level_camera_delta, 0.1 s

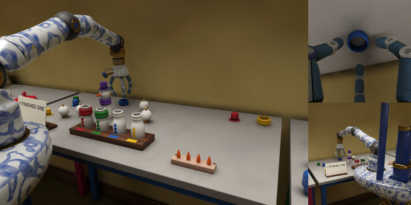R -174 331 1170, 2 100 4, -29 -3 96, 65, tips 0 -40 146, 35 20 147, -35 20 147. Base. Camera 392, -1 31 95, 100 4 0

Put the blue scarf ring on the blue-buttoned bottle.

R501512498499500500499t500500500i500500500m500500500 B500500500
